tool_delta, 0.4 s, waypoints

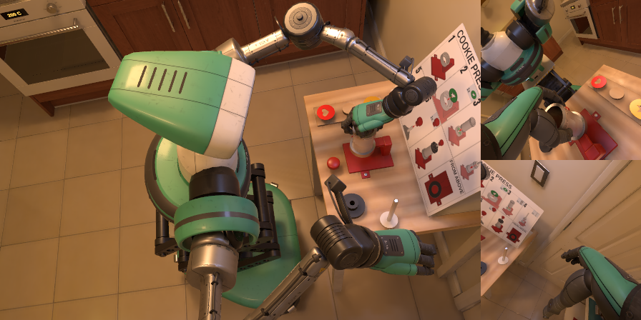R 127 844 201, 0 100 0, 100 0 10, 96, tips 15 -12 123, 21 106 124, 4 106 125, -13 107 122, -28 104 102. L 145 1071 597, 0 100 0, 99 0 -10, 45, tips 16 -17 124, 24 -74 125, 6 -80 126, -10 -43 56, -22 -42 51. Base. Camera 1224, -16 88 44, 98 18 0

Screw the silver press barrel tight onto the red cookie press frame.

R500499500 L499502499500500530485t497493499i499500500m500507499r500500500l500500501 B500500500
